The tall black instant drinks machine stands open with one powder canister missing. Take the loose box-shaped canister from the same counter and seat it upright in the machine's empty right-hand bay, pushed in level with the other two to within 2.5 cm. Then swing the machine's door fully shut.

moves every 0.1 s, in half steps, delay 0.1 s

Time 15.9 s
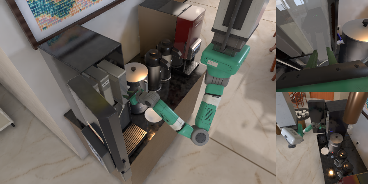C549 R467729445429544556562500578030e573746377

R455498537
R457498532
R465500528
R479500518
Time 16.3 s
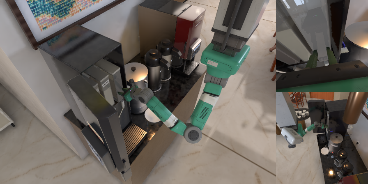C549 R459729452430544556562500578030e564743379

hold
hold
hold
R525500477
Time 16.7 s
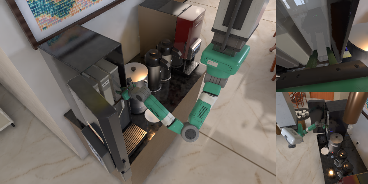C549 R457729454429544556562500578030e563742380

R551502450
R570510427e586532483
R571516417501500503495
R560528406504500506500
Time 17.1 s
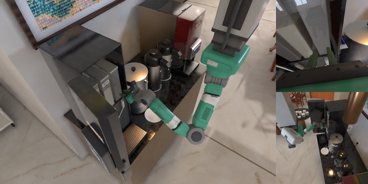C549 R467730443429543556562500579030e579748377

R545536401506500508496
R535542398506500508500
R529546398507498509497
R525548397507498509500
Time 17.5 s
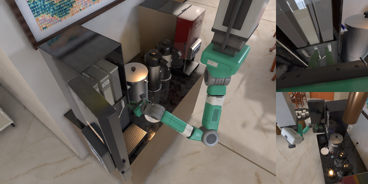C549 R476737423426537557561501579019e598755379

R525548397507498509496
R525548397507498509500e541520529
R525548398507498511497
R525548398507498511500
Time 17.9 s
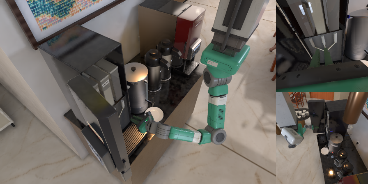C549 R481747402423528558560500580012e607759385

R525548397507498509497
R525548397507498509500
R523546396507496509500
R518542394507496509500
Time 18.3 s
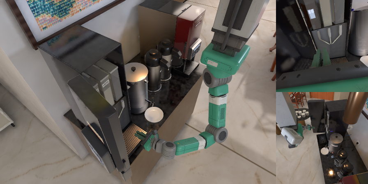C549 R487757381421519558559500581007e609759386

R511538389507496509493
R499528387506494508500
R486516387504492508500
R468500390502490505500
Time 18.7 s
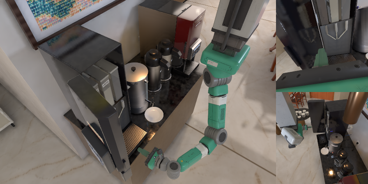C549 R488764358418511556556500583000e603753378

R453486393503490503500
R437472400501488503500
R428462409500488500500
R423456418500486500500
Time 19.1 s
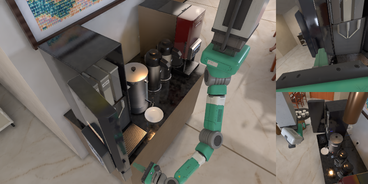C549 R478760337414507550550500586000e586740367

R417454427500486500500
R414462468499490497500
R409470511499492497500
R423486545
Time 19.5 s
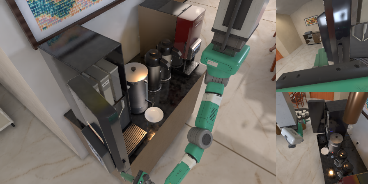C549 R462752326410507544544500590000e568727364

R445494555
R472500539
R490502518
hold
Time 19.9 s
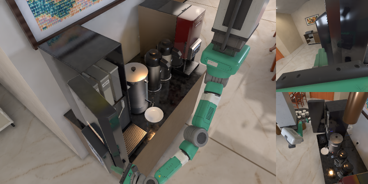C549 R452750334410507542543500591000e568730366

hold
hold
R519500513
R537500528
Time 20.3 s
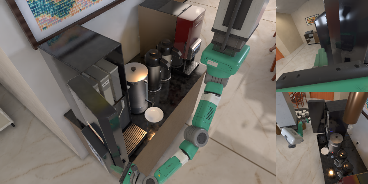C549 R453750335410507542543500591000e571732366

R558504539
R564500548
R576500556500498500500
R584500569e607564539
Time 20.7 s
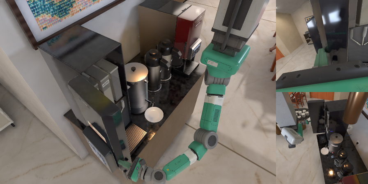C549 R466750344409508541541500591000e590745370

R582502581
R576502586
R568502591502500501500
R560502595
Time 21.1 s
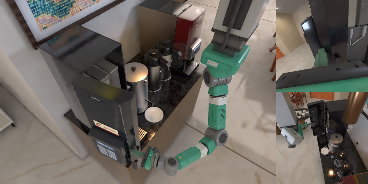C549 R483750360409508540540500592000e609757382

R554502601500500500500
R546502605e543546597
R537502608500500500500e534538597
R530500610e538528587
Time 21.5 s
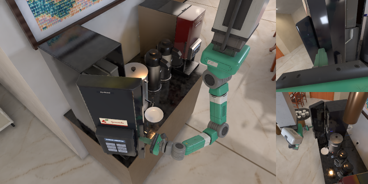C549 R493750380408508539539500592000e618767402

R518500612500500500500e547510559
R511500614
R502502615500500500500
R494502614
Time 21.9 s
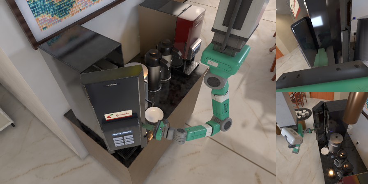C549 R496750403408508538538500592000e629767410

R484502609
R479502605502500501500
R470502600
R466502592500498500500
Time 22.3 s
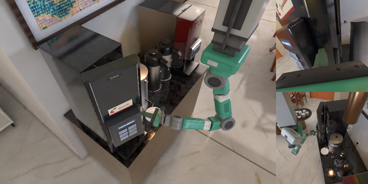C549 R492750425407507537537500593000e630767412

R466502575
R470502562
R472502552
R473500541
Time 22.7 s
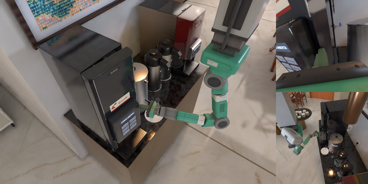C549 R486750439407507537537500593000e624770417

R474500533
R478500526
R482500521
R496502501500500500510
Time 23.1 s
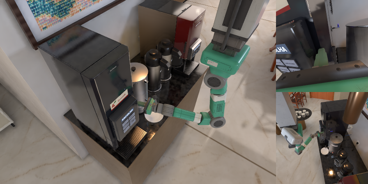C549 R483750442407507537537500593000e620771419

R497498501500500500505
R500500500
hold
hold
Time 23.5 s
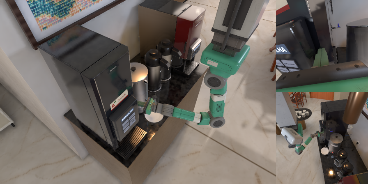C549 R483750443407507536537500593000e620771419

R525500496
R550500490
R581502475
R592500466500500500540
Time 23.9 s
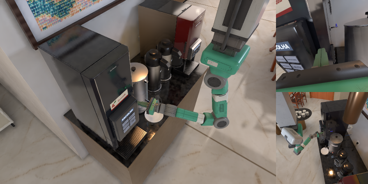C549 R491750440407507536536500593000e630767414

R593502463500500500540e604440445
R576500469501500503540e587440450
R544500482502500501540e550460466
R517498493500500500540e519482483
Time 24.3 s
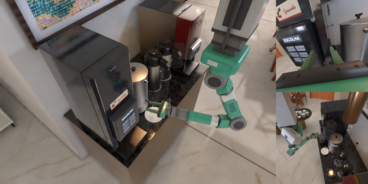C549 R507750434407507536536500593071e647757405

R500498500500500500539e501498496
Re498500499
hold
hold
